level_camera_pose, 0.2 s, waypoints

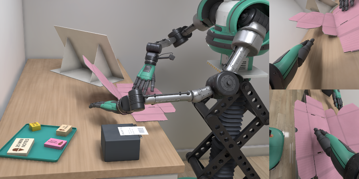R 95 535 1581, 6 99 15, -41 16 -90, 30, tips 56 104 74, 27 144 97, 4 153 102, -17 144 98, -39 120 88. L -73 543 1196, -26 94 21, 56 33 -76, 30, tips 56 -104 75, 27 -144 97, 5 -153 102, -18 -145 97, -40 -122 85. Base. Camera 1403, 1 31 95, 100 -5 0
R524634645506599515459516410030t500500500i500500500m500500500r500500500l500500500 L482636549474594521556533424030t500500500i500500500m500500500r500500500l500500500 B500500500

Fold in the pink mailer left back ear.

R525637647511597522459525412015m501473521r501499501l500502497 L487638550479595522549530418030t499500500i500500499r500501500
